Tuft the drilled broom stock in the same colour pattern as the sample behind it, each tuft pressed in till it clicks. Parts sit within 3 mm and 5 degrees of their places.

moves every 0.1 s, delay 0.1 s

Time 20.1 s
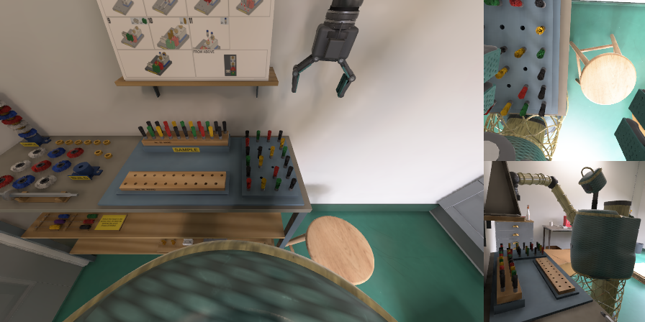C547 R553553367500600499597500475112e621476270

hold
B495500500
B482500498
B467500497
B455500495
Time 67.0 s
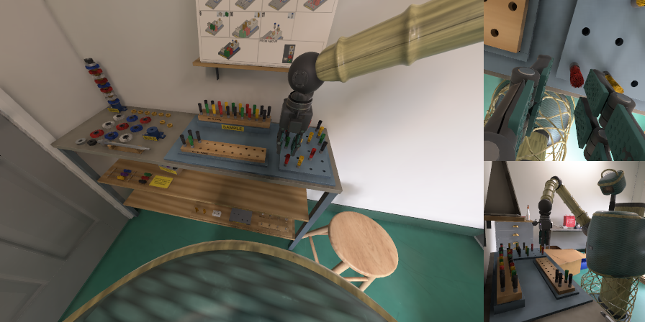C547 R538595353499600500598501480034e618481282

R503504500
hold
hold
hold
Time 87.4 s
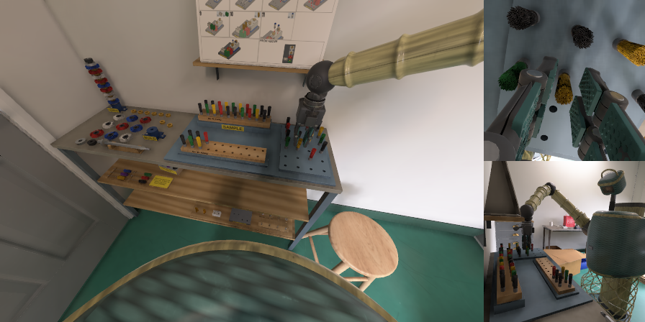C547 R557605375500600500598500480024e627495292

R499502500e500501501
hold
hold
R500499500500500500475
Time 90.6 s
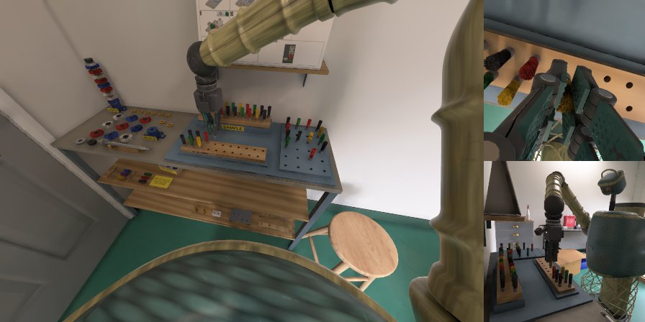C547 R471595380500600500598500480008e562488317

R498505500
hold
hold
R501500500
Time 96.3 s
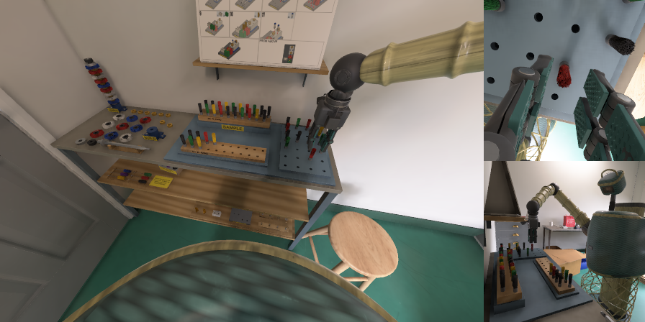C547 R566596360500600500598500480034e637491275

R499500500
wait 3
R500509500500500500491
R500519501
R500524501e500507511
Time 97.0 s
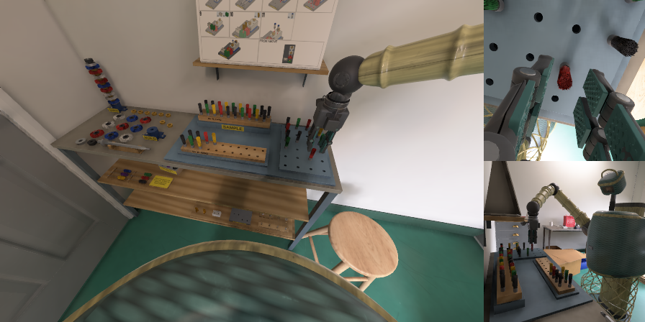C547 R566599360500600500598500480026e637492275

R499522500e501508511
R499515499e500505507
R500507500e499502503
R500502500e500501501
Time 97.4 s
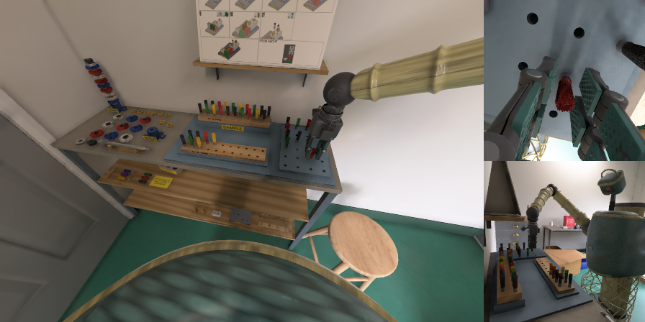C547 R566607360500600500598500480025e637494279

Re500501500
hold
R499499500500500500475
hold
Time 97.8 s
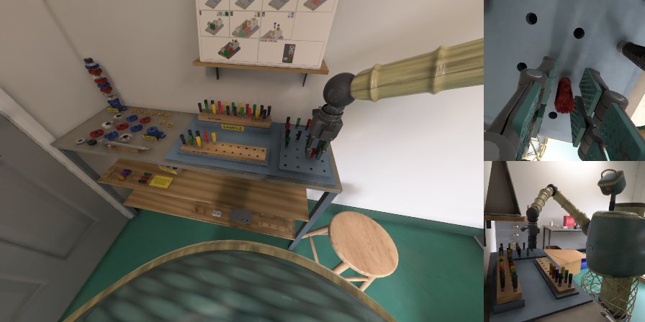C547 R566607360500600500598500480025e637494280

R500500500
hold
hold
hold
R499491500
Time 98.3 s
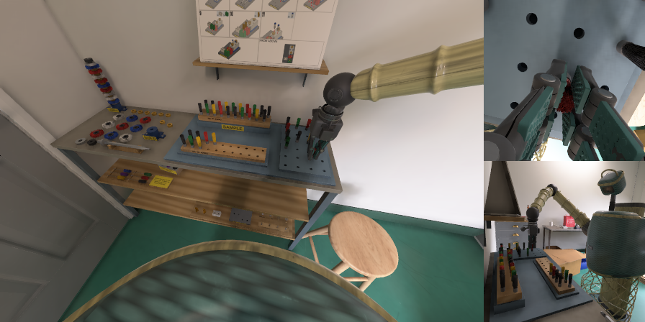C547 R566607360500600500598500480009e637494280

R497481500
R485473501e492490497
R471472503e483487505
R458480505e472485516
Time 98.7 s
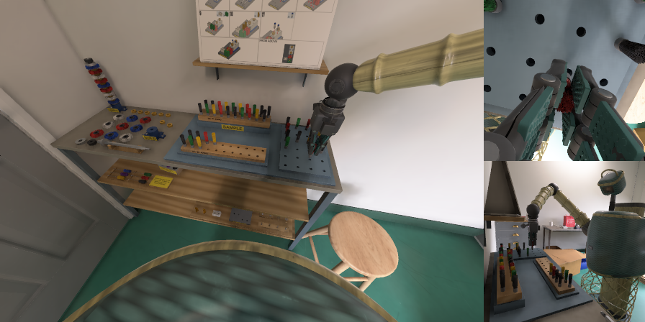C547 R563600361499600500598501480009e635492278

R449489507e466487524
R445495507500500500500e463490527
R446497506e463492526
R447497506e462493525
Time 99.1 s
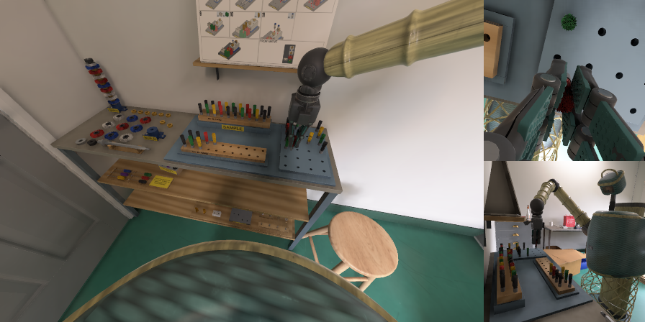C547 R543594363501600500598499480009e621486287

R445497506e460494524
R445498507e460496523
R446498507e460497522
R446498507e459498521
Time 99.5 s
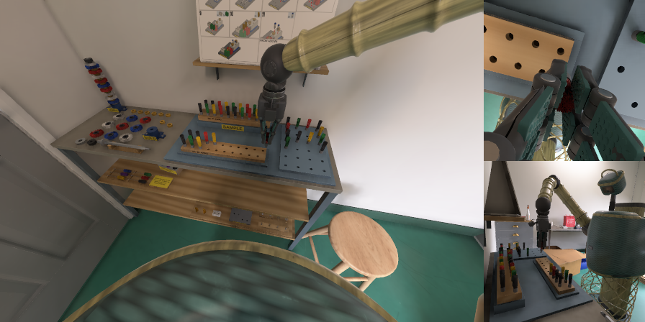C547 R519593366501600500598499480009e603483297

R446497506e459499519
R446497506e459501518
R446497506e458502517
R446499507e457504517
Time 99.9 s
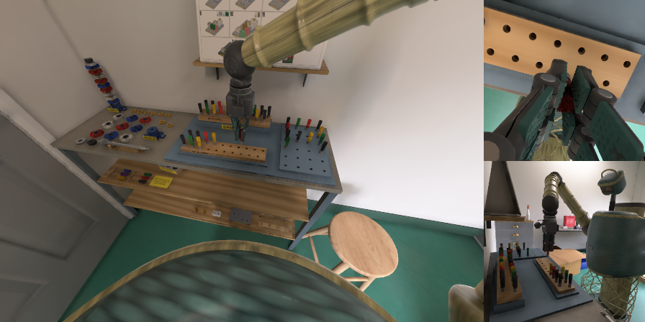C547 R495592368501600500598499480009e584482306

R447500507e457505515
R453504506e461507514
R461507504e468508512
R474509503
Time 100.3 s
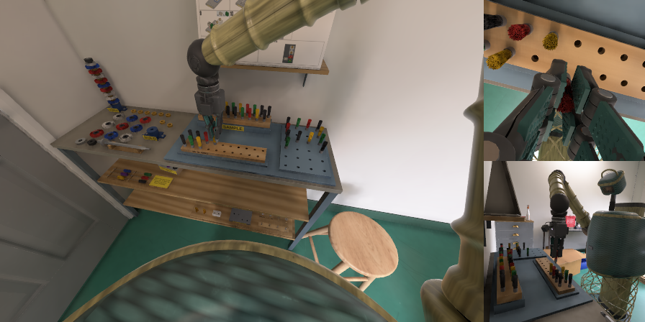C547 R473592371501600500598499480009e565484313

R486509502
R495507501
R498505500
R499503500
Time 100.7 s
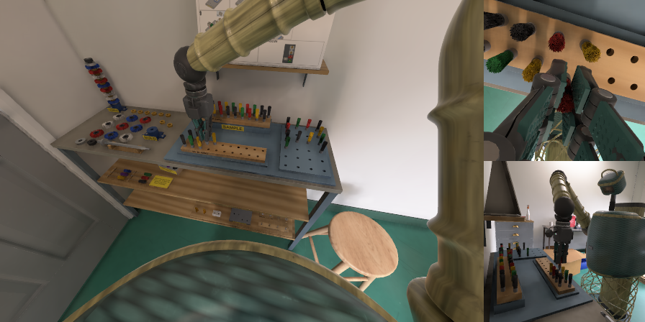C547 R465596372500600500598500480009e558487316

R500501500
hold
hold
hold
R500508500
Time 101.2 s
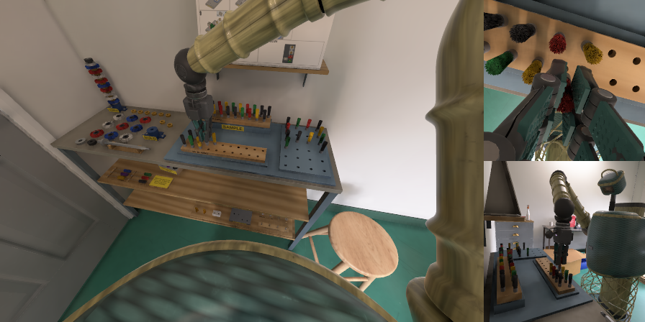C547 R465596372500600500598500480009e558487316

R500515499
R500515499
R500510500
R500508500
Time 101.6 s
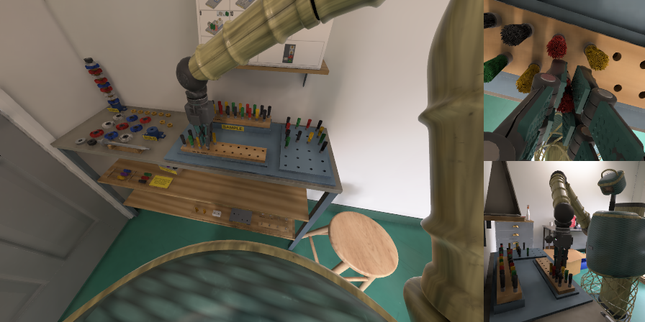C547 R465602372500600500598500480009e557488317

R500509500e501505505
R500511500
R500513500
R500514500
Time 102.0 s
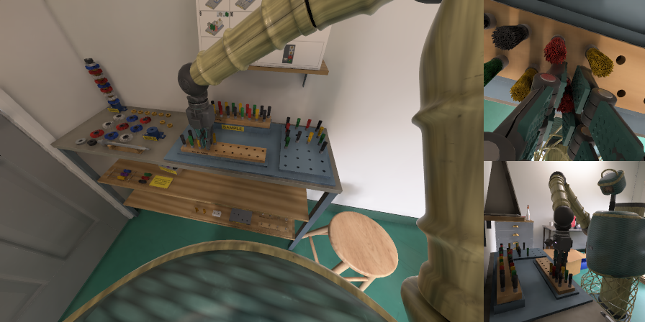C547 R464605372500600500598500480009e556490319

R500515500
R500516500
hold
hold
R500508500
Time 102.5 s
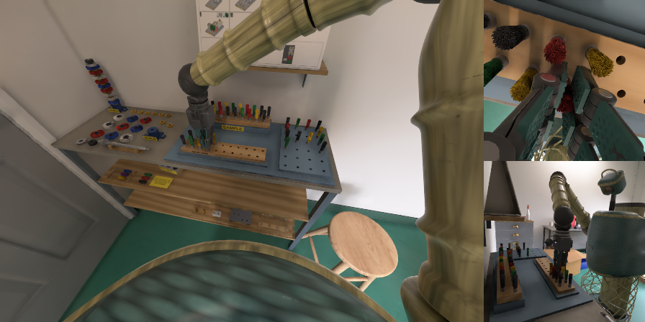C547 R464605372500600500598500480008e556490319

R500501500499500500512
R500500500
R500499500
hold
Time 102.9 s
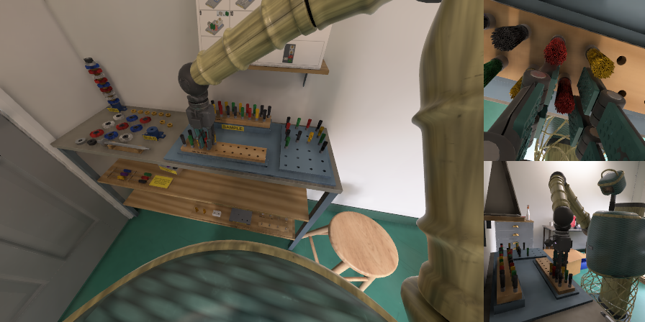C547 R465605372500600499598500480021e556490318

hold
hold
R500491500e503498498
R500480500e506494494
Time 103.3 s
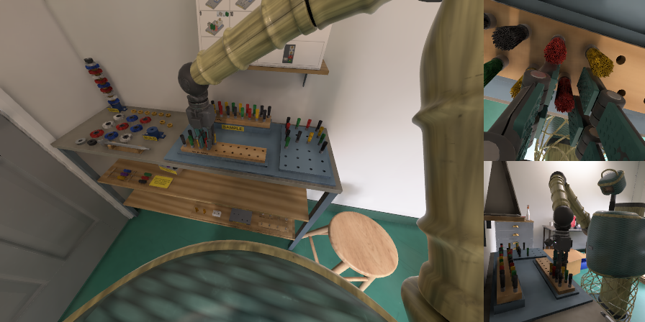C547 R465604372500600499598500480021e556490318

R502466500e509489489
R507458499500500500513e513486486
R523463501e524487485
R539475502e535490486
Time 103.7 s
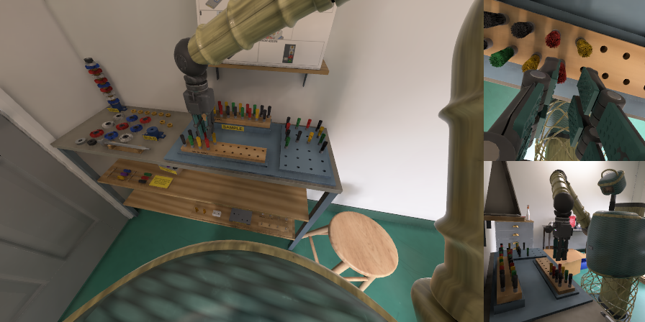C547 R467589372500600500598500480025e561485314

R550490503e541495488
R553500503e542499489
R553505503e541501490
R553506503e540502490
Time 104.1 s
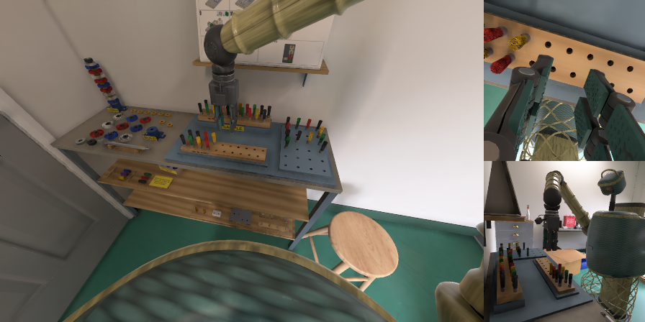C547 R489585373499600500598501480034e577482308

R552507503500500499500e538504490
R553508503e538505488
R553507503e537505487
R552507503e536506486
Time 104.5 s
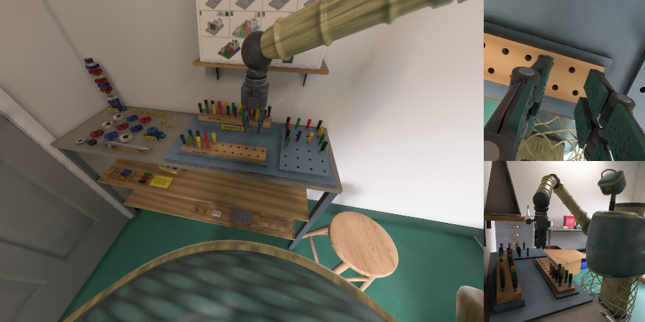C547 R512589375500600500598500480034e595484304

R552508503e536508486
R551508503e535509486
R546508503e529508488
R537508502e523507490
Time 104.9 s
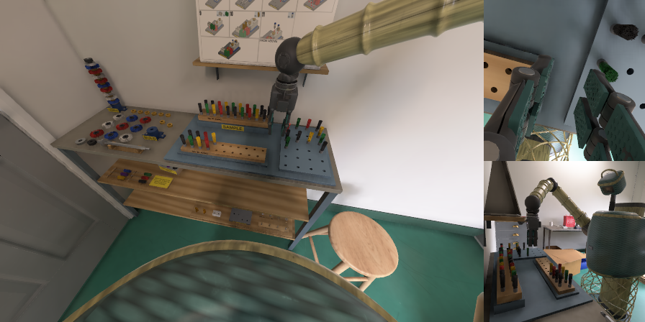C547 R535592376499600500598501480034e611488298

R525508501
R515507501
R508505501
R503503500
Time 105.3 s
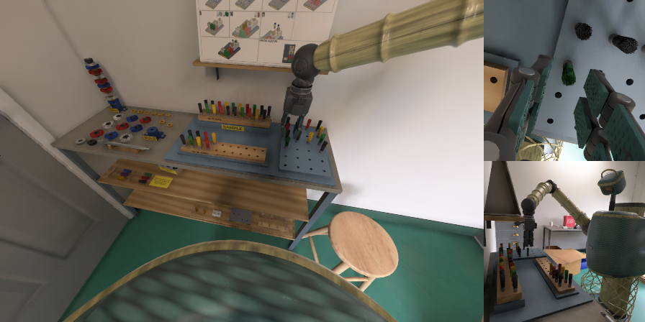C547 R545595377500600500598500480034e619490295

R501502500
hold
R499500500
hold
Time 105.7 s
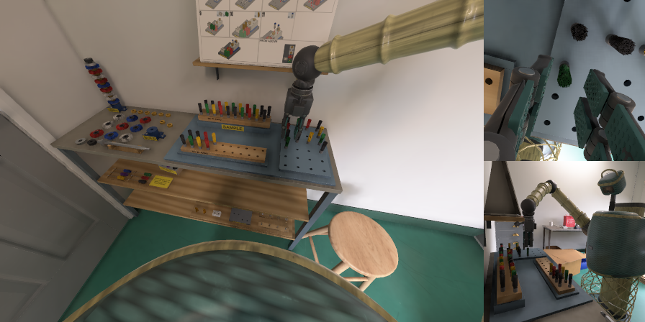C547 R545596377500600500598500480034e620491295

R499501500500500500491
R500509500
R500519500e501507507
R500524501e501509509
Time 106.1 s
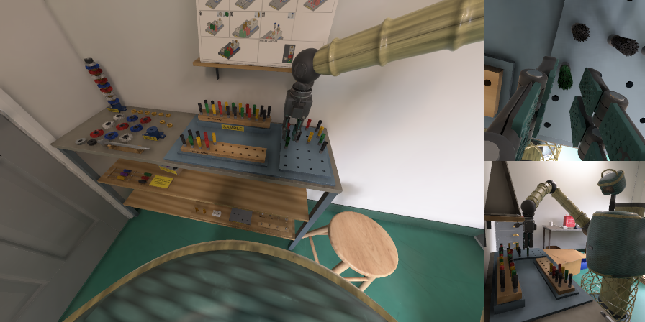C547 R545599377500600500598500480025e619491295

R500523501e500508509
R500514500
R500507499
hold
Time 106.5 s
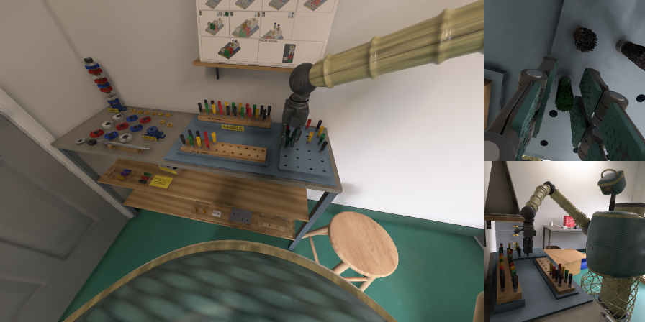C547 R545607377500600500598500480025e619494299

hold
R499500500500500500475
hold
hold
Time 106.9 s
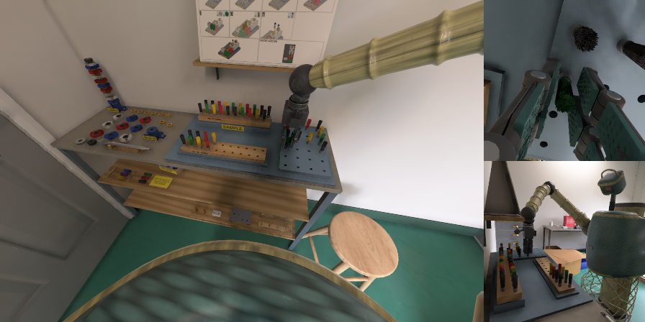C547 R545607377500600500598500480011e619494299

hold
hold
hold
R500490500
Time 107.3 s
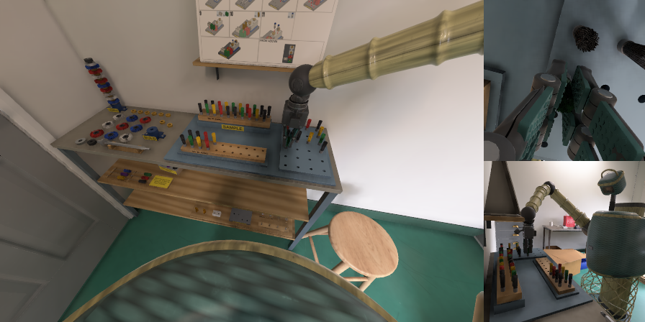C547 R545607377500600500598500480008e619494299

R498480500
R486474500e493491496
R471474501e484490502
R458481501e473489510
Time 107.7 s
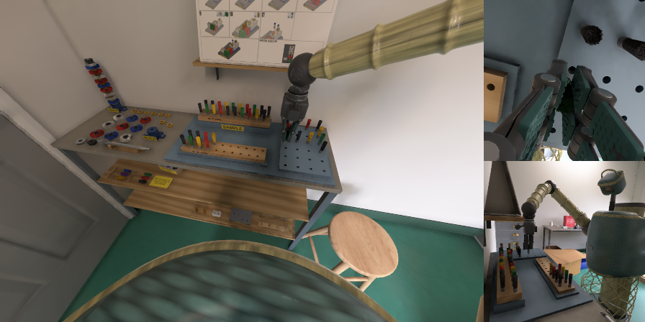C547 R541599377500600500598500480008e618492297

R449489501e465491516
R446496501e463494519
R446499502e462496519
R446499501e461498518
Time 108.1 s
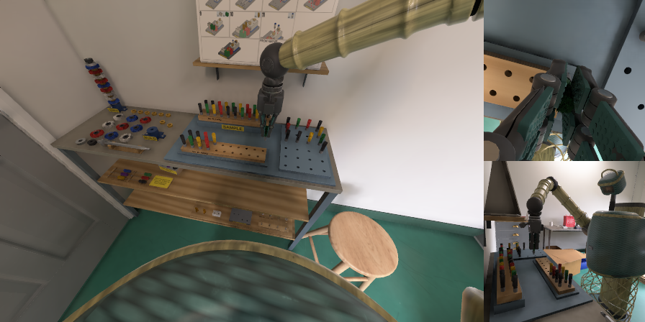C547 R520595377501600500598499480008e603488303

R445499501e460499517
R446499501e460500516
R447499502e460501515
R452501501e464502513
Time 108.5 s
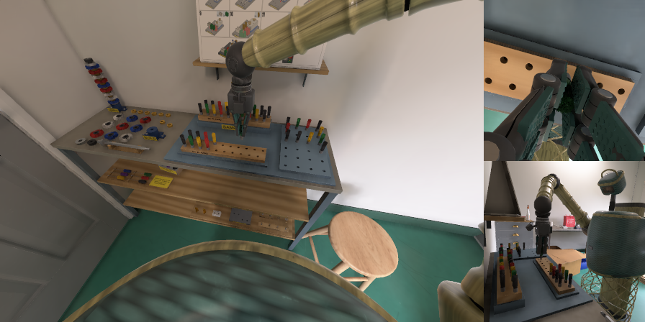C547 R496594378501600499598499480008e585487311

R460503501e469503511
R473504501e479503508
R483504500e487503505
R492503500
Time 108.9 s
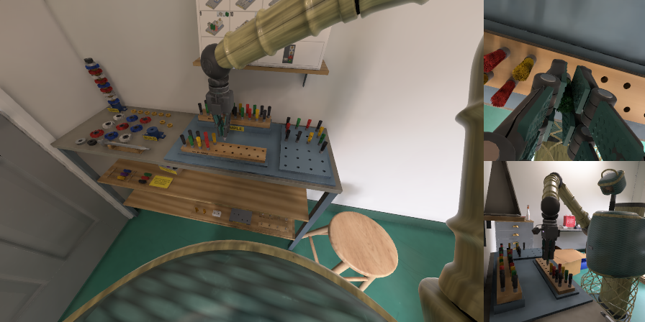C547 R480596378500600500598500480008e570489316

R496503500
hold
R500501500
hold
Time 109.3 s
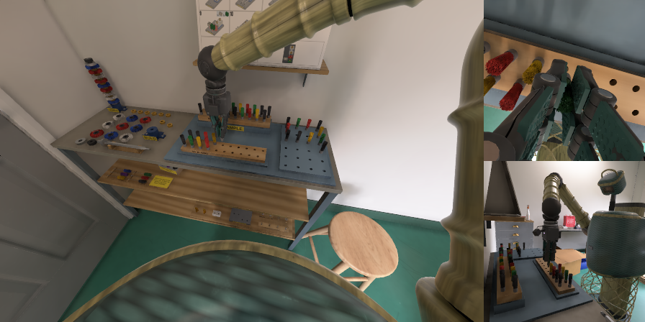C547 R479597378500600500598500480008e569489316

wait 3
R500508499
R500515499
R500515500
R500510501
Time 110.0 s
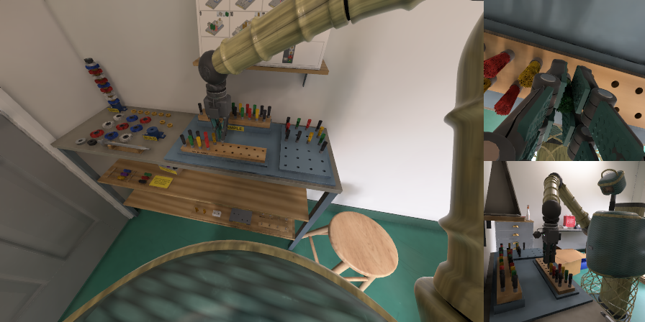C547 R479600378500600500598500480008e569490317

R500508500
R500509500e501505504
R499511500e501506505
R500512500
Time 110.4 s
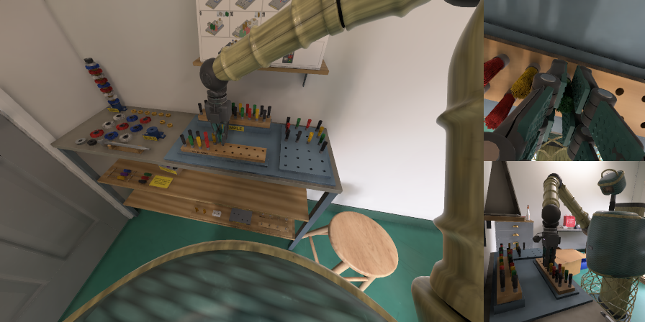C547 R479604378500600500598500480008e568491319

R500512500
R500514500
hold
hold
R500507500
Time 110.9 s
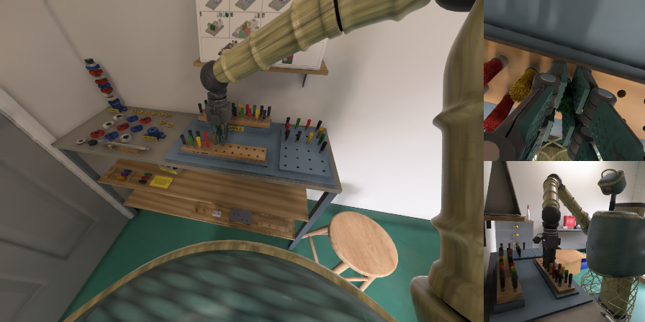C547 R479605379500600500598500480008e568492320

R500501500500500500512
R500500499
hold
R500499500
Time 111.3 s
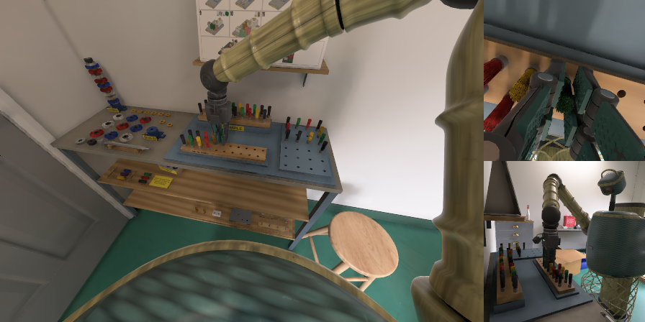C547 R479605378500600500598500480019e568491319

hold
hold
hold
R500491500
R500480500e505495495
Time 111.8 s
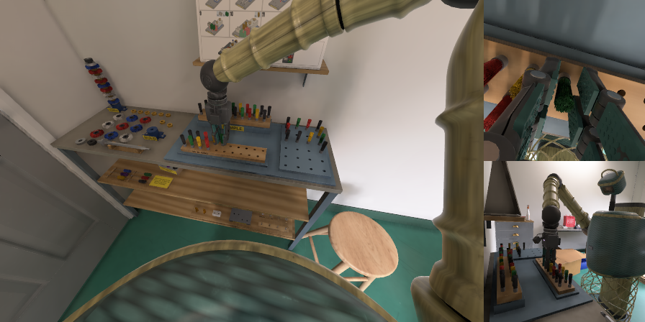C547 R479605378500600500598500480020e568491319

R501467499e508491491
R506458499500500500513e511487486
R521462498e522487482
R537473496e533490482
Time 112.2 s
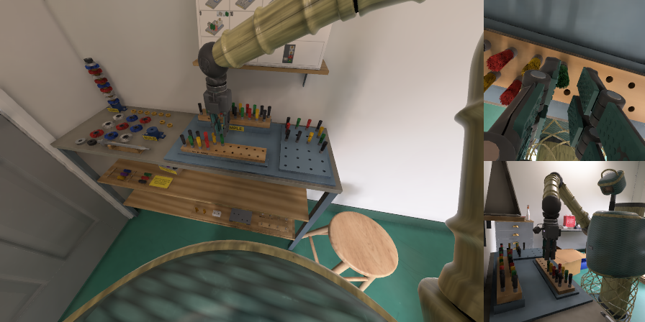C547 R480592378500600500598500479022e571487314

R548487496e540494482
R552497496e541497484
R551503496e540500485
R552505496e539502484
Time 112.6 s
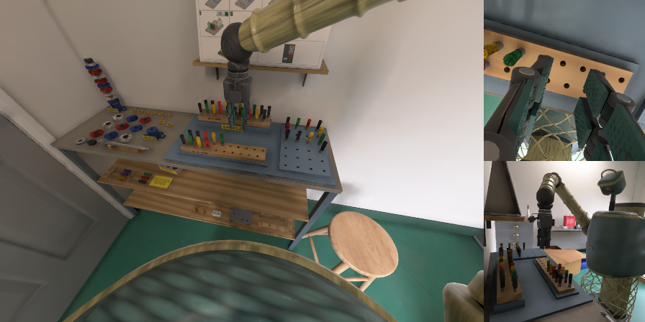C547 R499585376499600500598501480033e588484307

R552506495e538504483
R552505495e538505482
R551505496e536505482
R551506496e535506482
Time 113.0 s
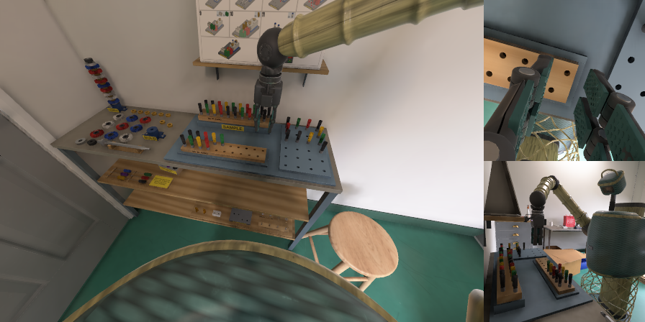C547 R522587375499600500598501480033e606485299

R551505496e535508480
R551505495e534509480
R551505495e533509479
R551506495e532510478
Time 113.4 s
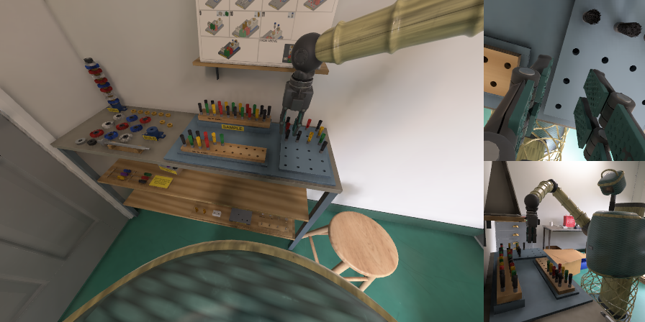C547 R548590373499600500598501480033e626490288

R551506496e531512478
R550506497e529512479
R544507497e524511482
R536507496e519510485
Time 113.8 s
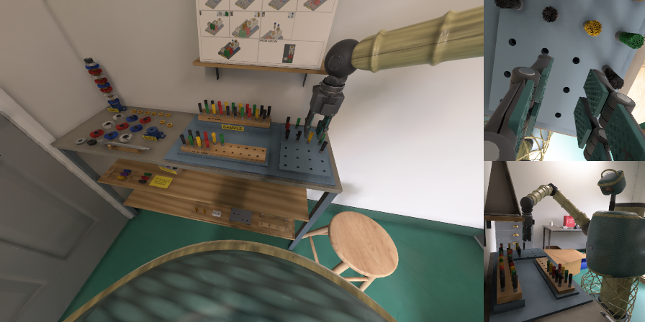C547 R567592371499600500598501480033e636494280

R524506498e513507491
R514506499e507504496
R506505500e502502499
R503504500e501502500
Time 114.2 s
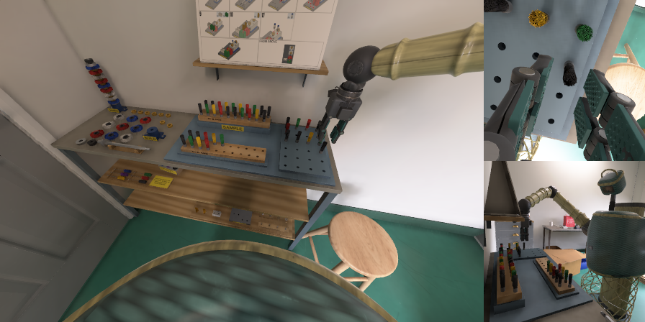C547 R579596370499600500598501480033e643498276

hold
hold
hold
R499509499500500500491
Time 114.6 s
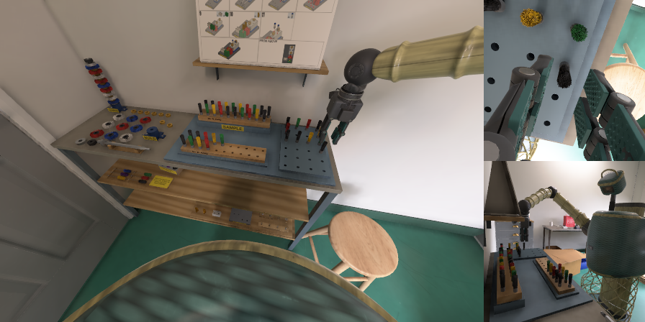C547 R580596370500600500598500480033e643498276

R499519499
R500524500
R500522501e501508509
R500515500e502507506
